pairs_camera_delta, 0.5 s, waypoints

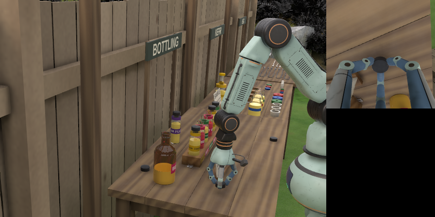R 219 285 1480, -4 95 29, -95 5 -31, 32, tips 0 -25 145, 20 12 144, -21 12 145. Base. Camera 743, 4 -95 -30

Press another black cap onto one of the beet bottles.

position x=-10 y=-152 z=+55 rotation rx=+0.2 ry=-4.8 rz=-1.6 grip=-15 thumb thumb_x=+0 thumb_y=+29 thumb_z=-15 index index_x=-33 index_y=-19 index_z=-23 middle middle_x=+34 middle_y=-20 middle_z=-24 | base forward=+0 left=+0 turn_left=+0.0
